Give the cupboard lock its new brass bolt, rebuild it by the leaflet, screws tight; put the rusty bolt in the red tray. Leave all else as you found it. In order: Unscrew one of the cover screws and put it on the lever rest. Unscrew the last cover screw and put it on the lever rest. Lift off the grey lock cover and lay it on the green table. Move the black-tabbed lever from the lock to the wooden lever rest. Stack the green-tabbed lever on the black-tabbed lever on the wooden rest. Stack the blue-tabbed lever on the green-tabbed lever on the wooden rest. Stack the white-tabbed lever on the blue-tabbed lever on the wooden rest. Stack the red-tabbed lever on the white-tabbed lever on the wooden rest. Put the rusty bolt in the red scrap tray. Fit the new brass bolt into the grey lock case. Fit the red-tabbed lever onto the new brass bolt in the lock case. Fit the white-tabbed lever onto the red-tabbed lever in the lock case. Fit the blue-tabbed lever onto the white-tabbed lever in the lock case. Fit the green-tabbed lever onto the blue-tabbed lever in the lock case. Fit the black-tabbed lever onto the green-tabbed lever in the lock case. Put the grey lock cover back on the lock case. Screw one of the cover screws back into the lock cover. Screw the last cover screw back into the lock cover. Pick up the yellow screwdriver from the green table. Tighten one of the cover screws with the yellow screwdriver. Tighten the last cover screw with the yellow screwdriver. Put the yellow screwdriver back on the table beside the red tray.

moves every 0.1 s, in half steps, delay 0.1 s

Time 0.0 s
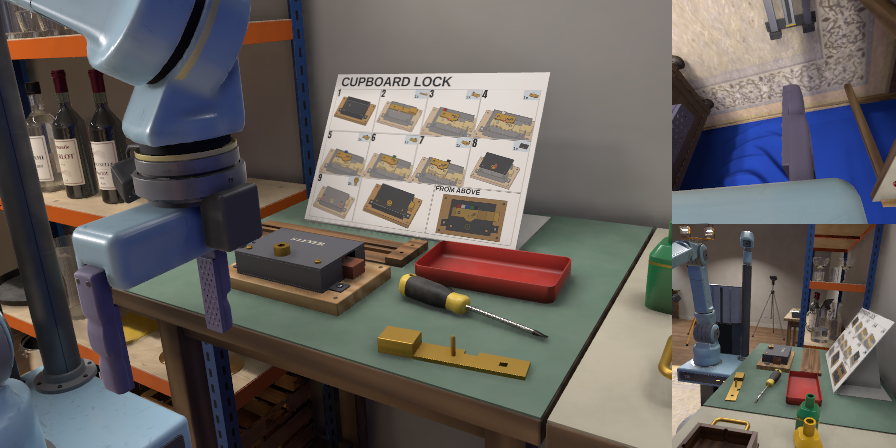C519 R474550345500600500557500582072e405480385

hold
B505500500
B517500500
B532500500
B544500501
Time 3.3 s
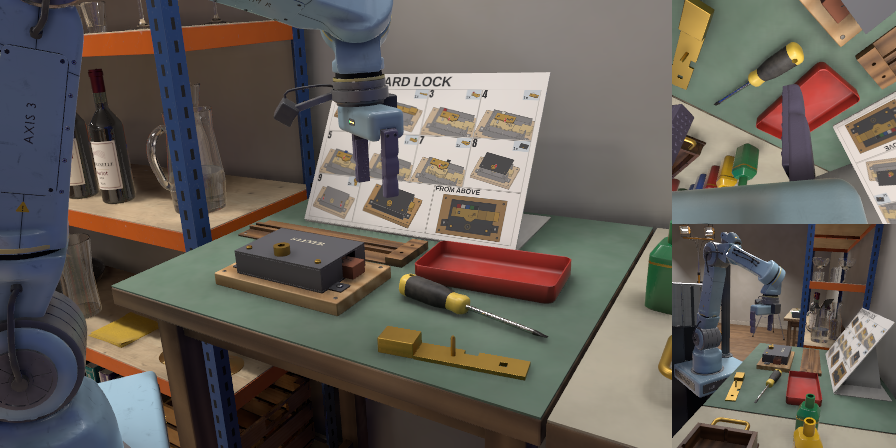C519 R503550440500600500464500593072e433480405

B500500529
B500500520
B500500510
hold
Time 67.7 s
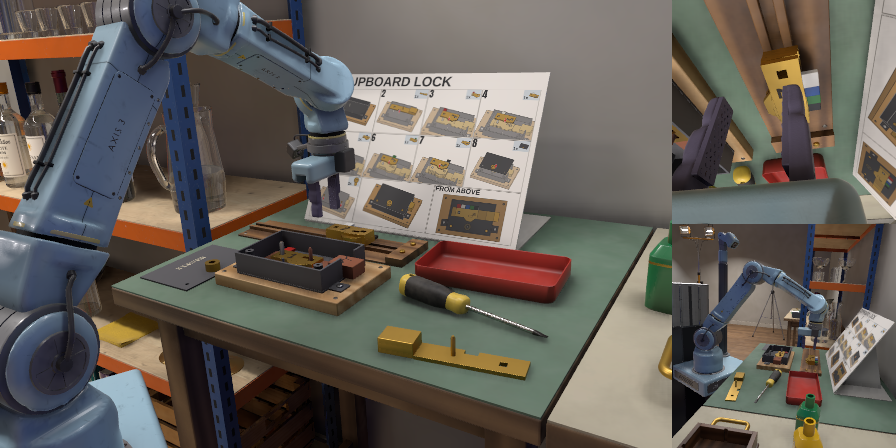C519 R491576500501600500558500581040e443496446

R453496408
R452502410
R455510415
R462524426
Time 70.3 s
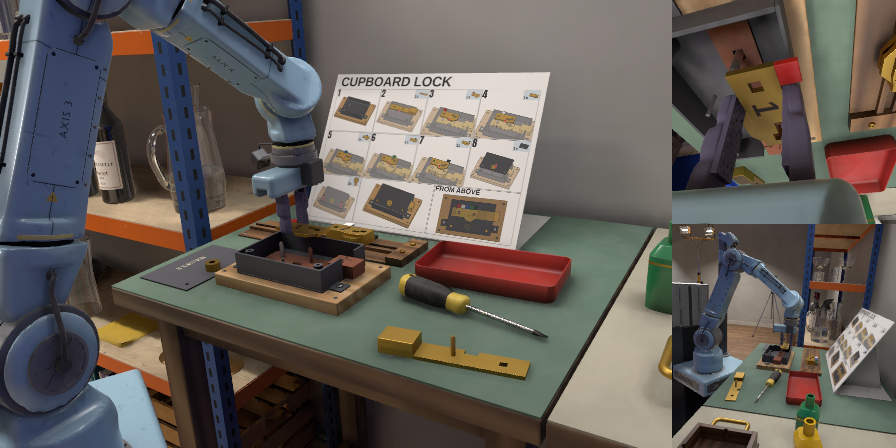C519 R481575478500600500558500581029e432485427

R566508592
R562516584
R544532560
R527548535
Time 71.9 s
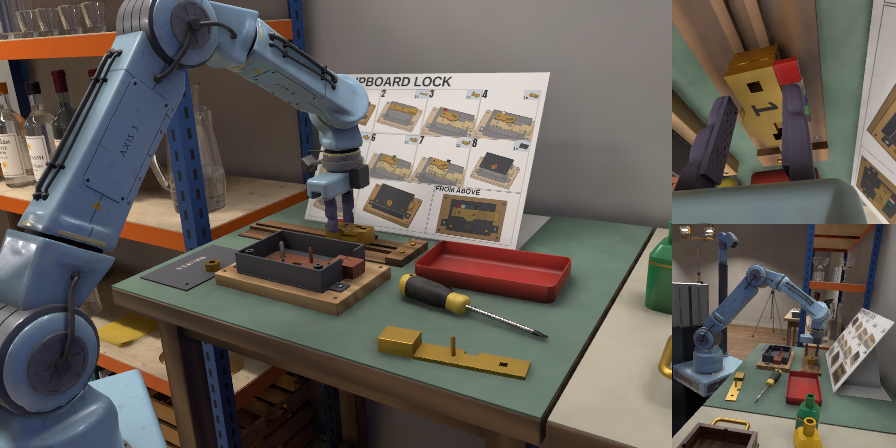C519 R498585502500600500558500581036e447500449

R503470499500500500506
R499458475
R498456447
R495468415
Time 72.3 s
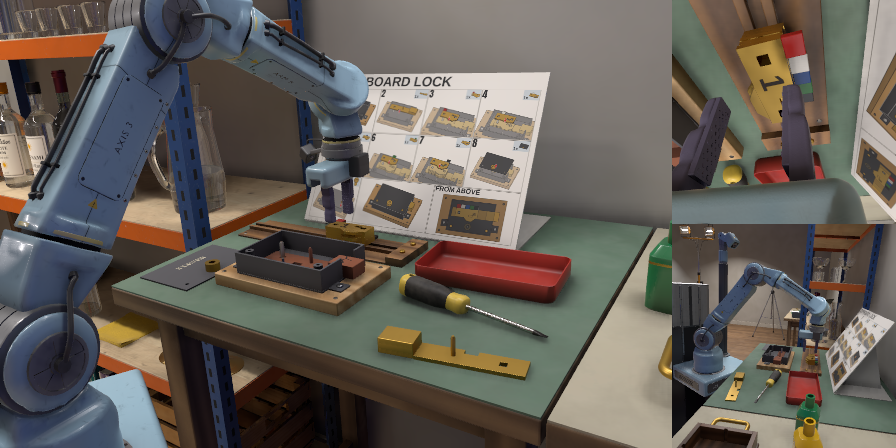C519 R498578498501600500558500581042e446498446

R494490398
R492498389
R492500389
R493510393
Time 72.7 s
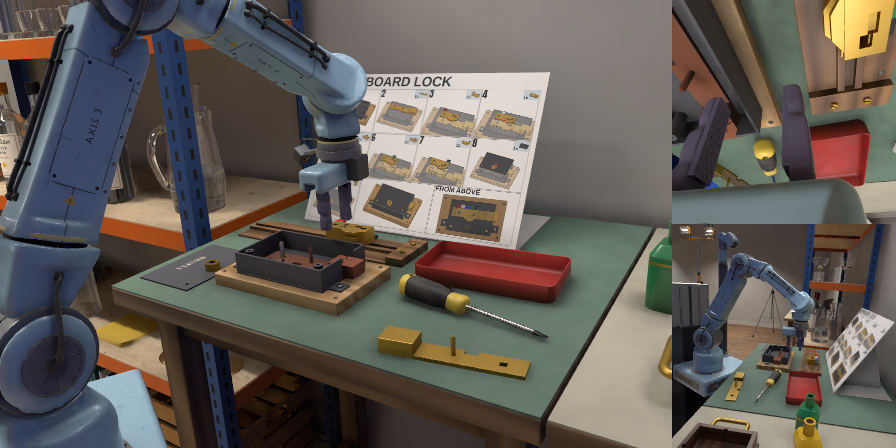C519 R497576479501600500558500581042e441489432

R493524406
R496536446
R498544480
R500542500
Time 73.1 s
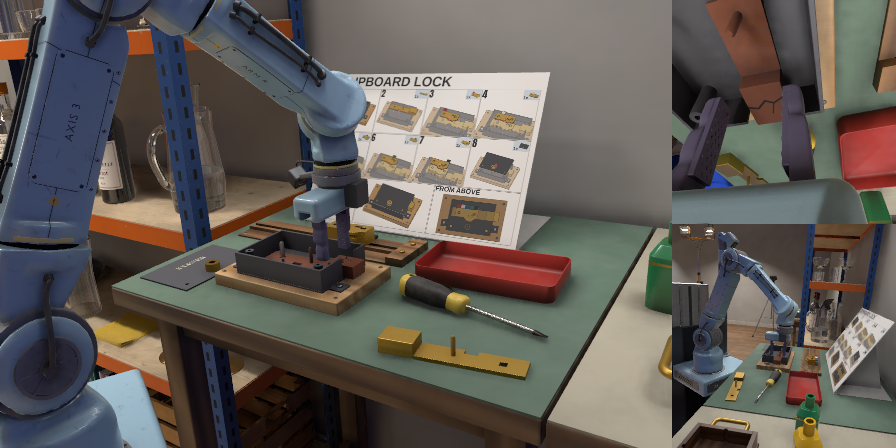C519 R495581460500600500558500581042e438485423

R499532502
R498516499
R499506497
R499500497
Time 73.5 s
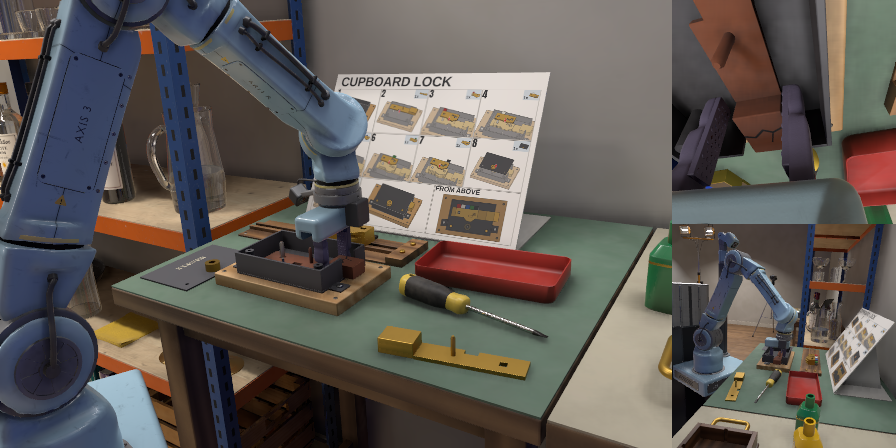C519 R495587460500600500558500581042e441487426

hold
R500500500500500500460
hold
hold
hold
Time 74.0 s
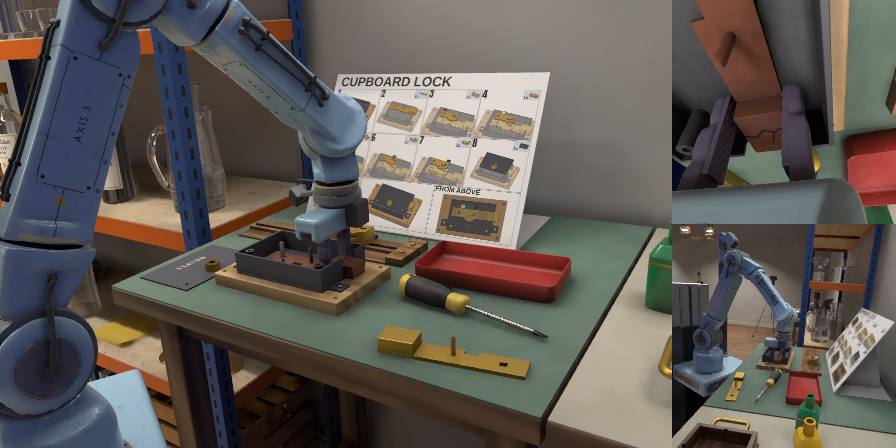C519 R495587460500600500558500581032e441487426

hold
hold
hold
hold
R500488500
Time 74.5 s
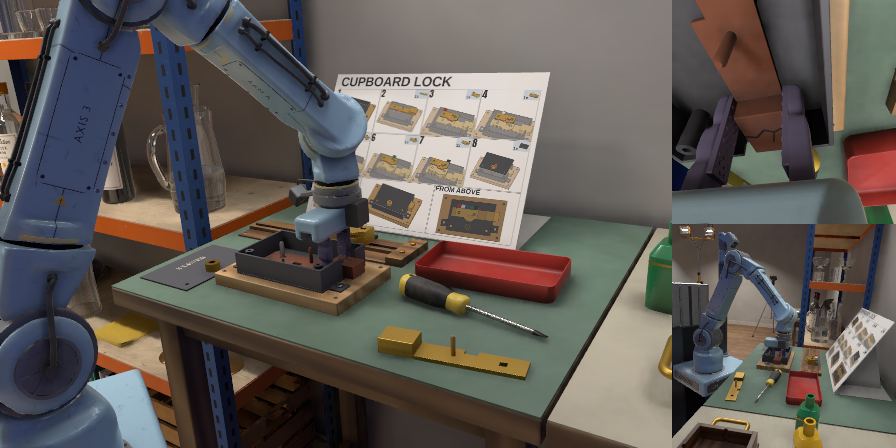C519 R495587460500600500558500581032e441487426

R500472500
R498456499
R504446499
R531450495500498500500
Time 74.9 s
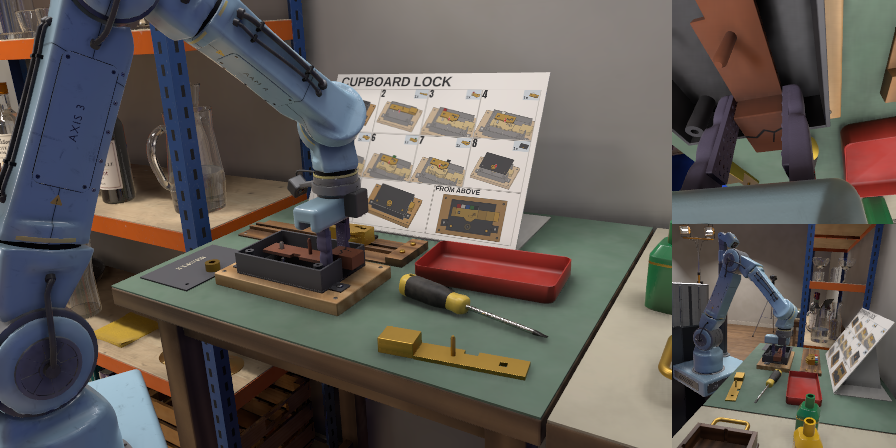C519 R495582460501600500558500581032e438485424

R561464492
R590482488499498502500
R603494486
R612500482500498500500
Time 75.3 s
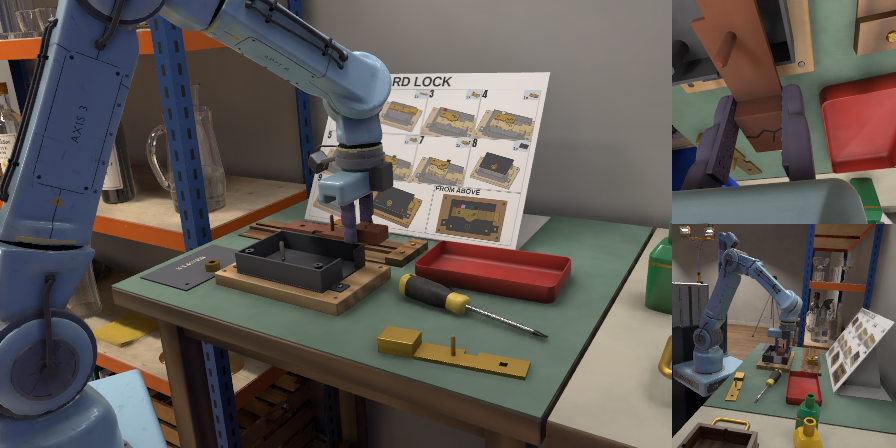C519 R504575459500600500557500582032e443487424

R610500484501496498500
R610500484
R610500484500498500500
R610500484500498500500
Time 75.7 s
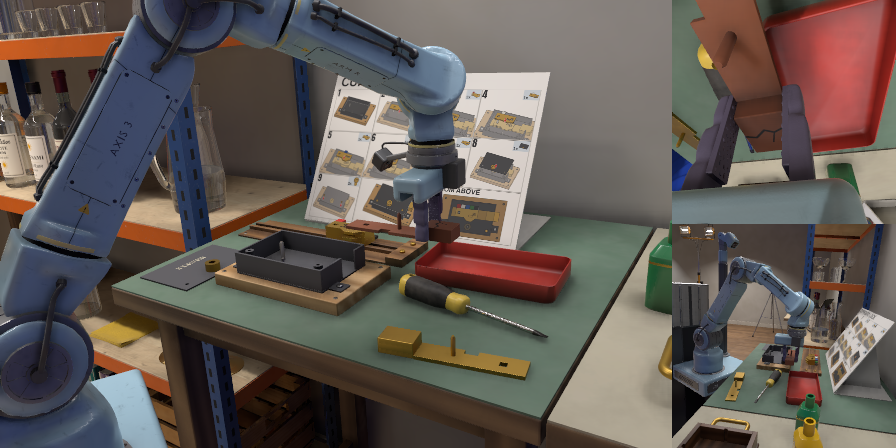C519 R531574455500600500555500583032e460496428

R609502486
R594516487500498500500
R575528488
R544532493503498499500
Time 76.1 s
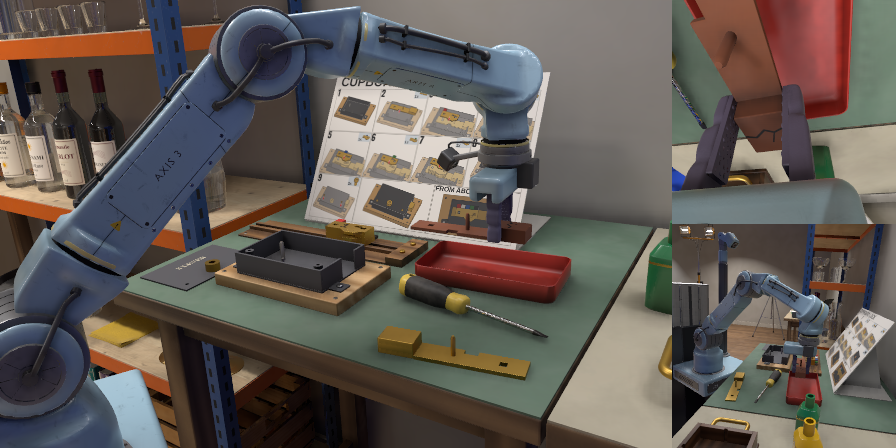C519 R554576451500600499554501584032e478511429

R517530499
R502516501
hold
R498498499
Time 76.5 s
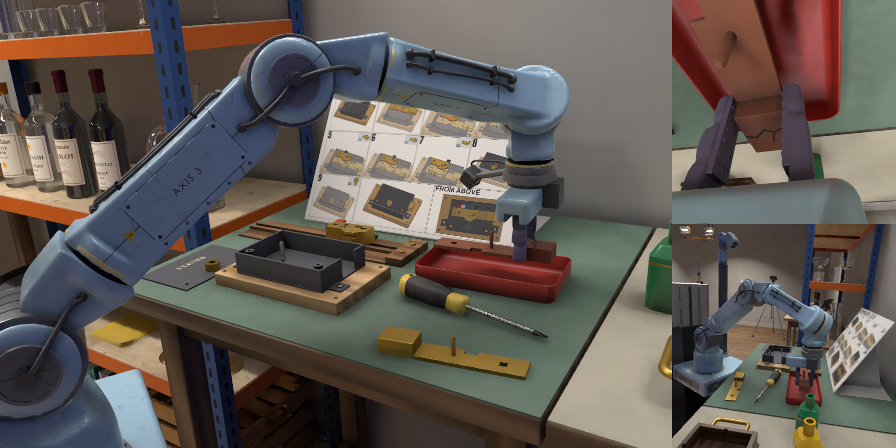C519 R561582451500600500553500585032e483517429

hold
hold
hold
R502512501
R504528501499498502500
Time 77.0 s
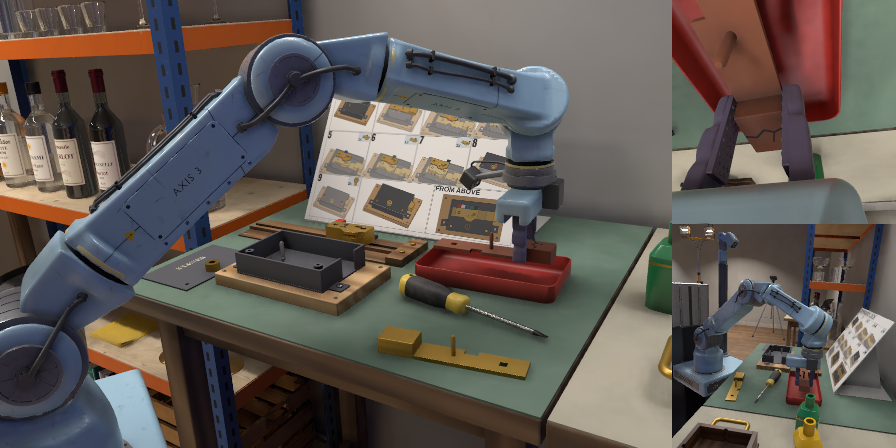C519 R560582451501600500553500585032e483517429

R502538501
R500540500
R499530502
R500518500
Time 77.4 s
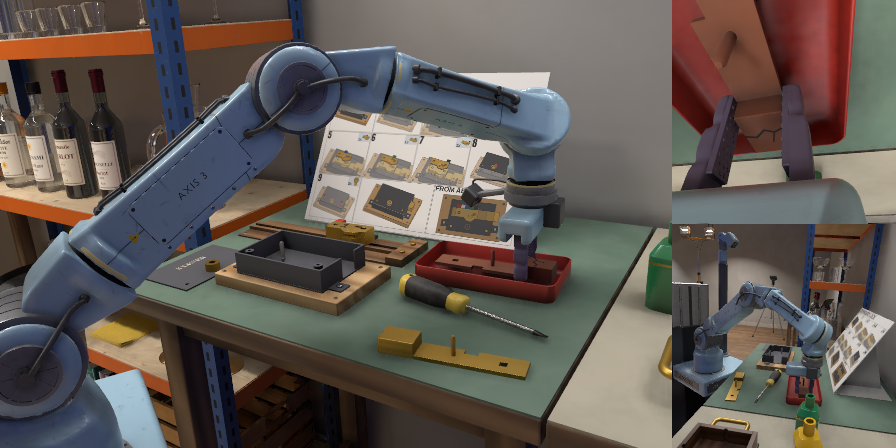C519 R561590451500600500552500585032e485519430

R498506499
hold
hold
R500498500
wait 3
R500500500500500500510
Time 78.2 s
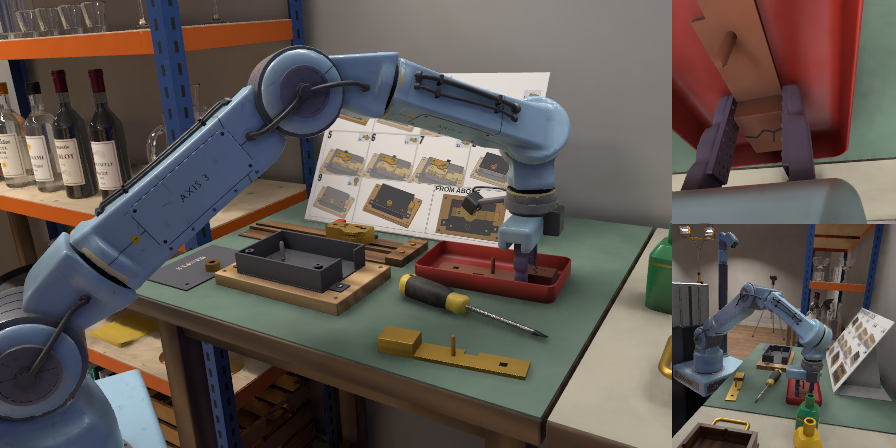C519 R561592451500600500552500585032e485520430

R500500500500500500509
hold
hold
R500492500
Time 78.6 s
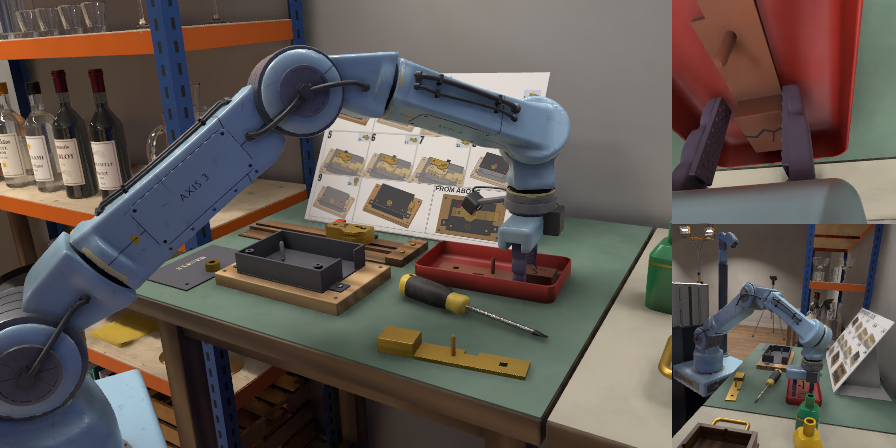C519 R561592451500600500552500585041e485520430

R499472502
R496450499500492500500
R485436487500472500503
R473440473500450500500
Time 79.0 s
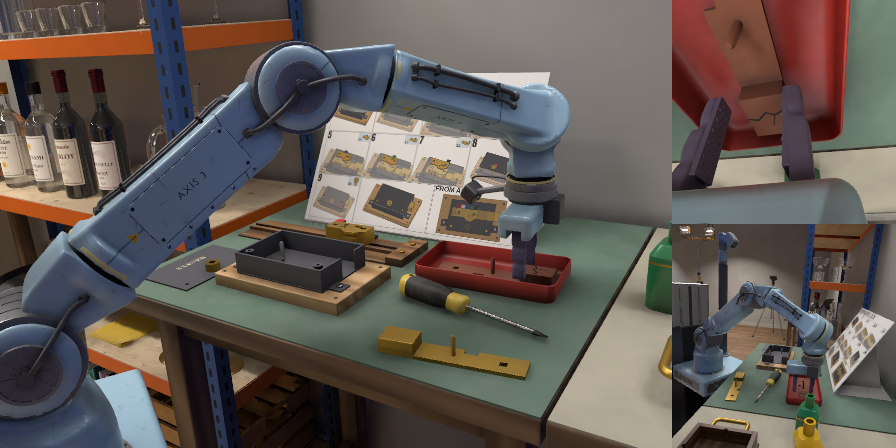C519 R561586451500600500550500586041e484518429

R464466462500430500500
R457492455500416500500
R454500452500410500500
R453498454500412500500
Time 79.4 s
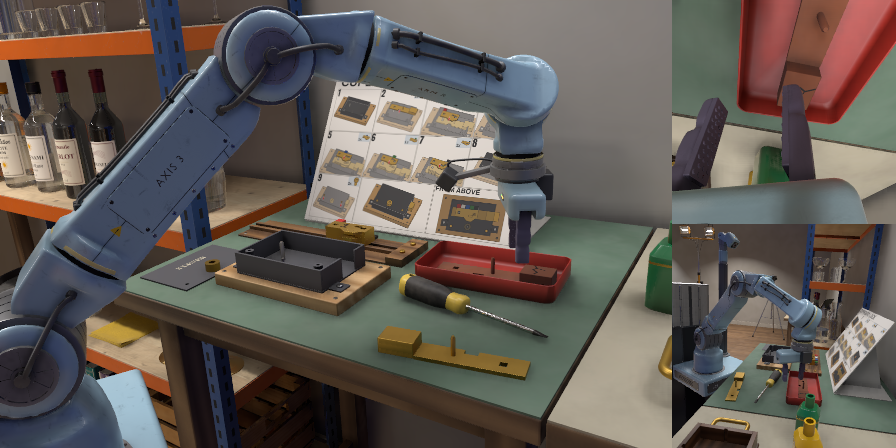C519 R553578443500600500502500600044e478507421

R455500455500412500500
R454498452500412500500
R454500452500412500500
R453498454500412500500
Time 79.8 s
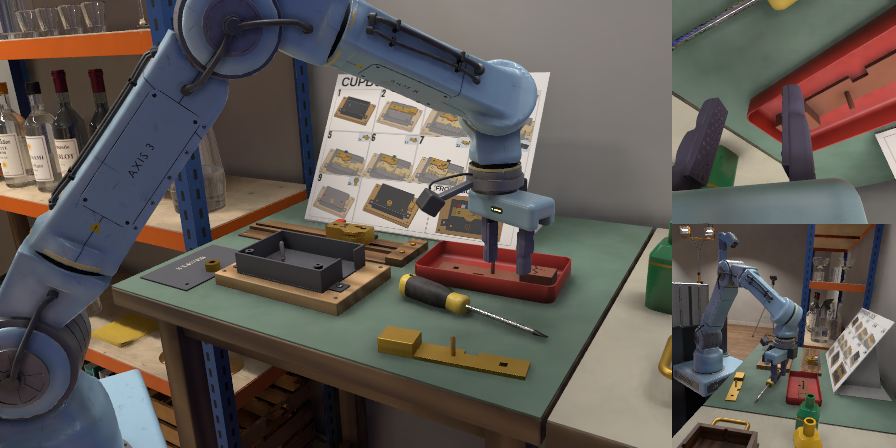C519 R543578433500600500440500580044e470499410

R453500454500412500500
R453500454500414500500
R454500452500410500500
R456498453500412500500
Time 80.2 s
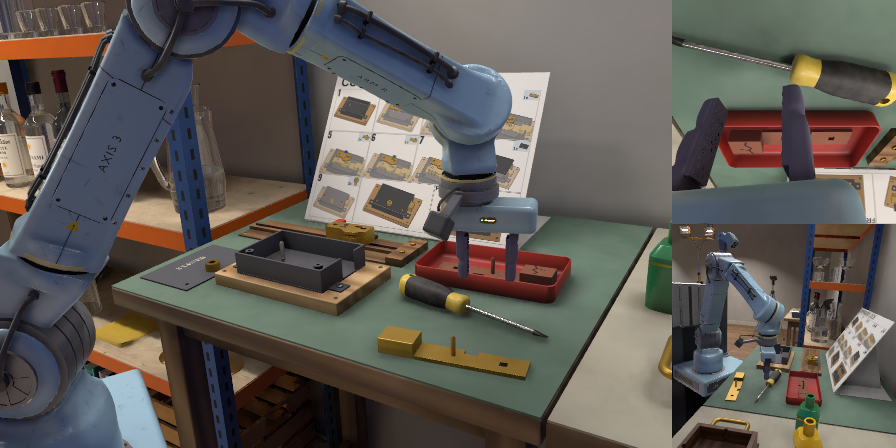C519 R533578423500600501403500525044e463493401

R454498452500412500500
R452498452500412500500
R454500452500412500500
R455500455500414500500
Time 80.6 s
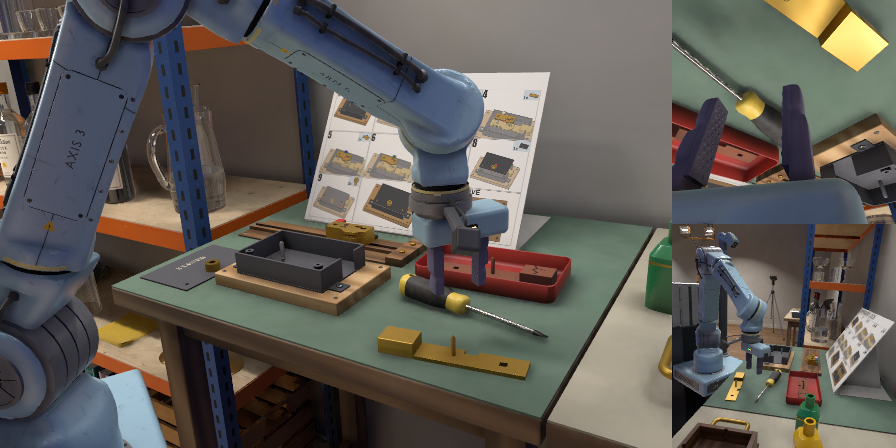C519 R523578412500600500409500459044e454488393

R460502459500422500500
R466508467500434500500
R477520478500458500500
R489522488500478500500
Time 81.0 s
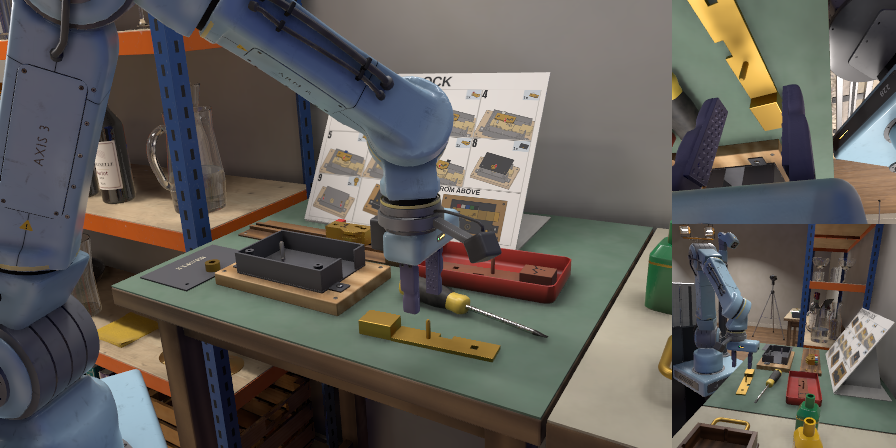C519 R515578404500600500442500418044e447485388

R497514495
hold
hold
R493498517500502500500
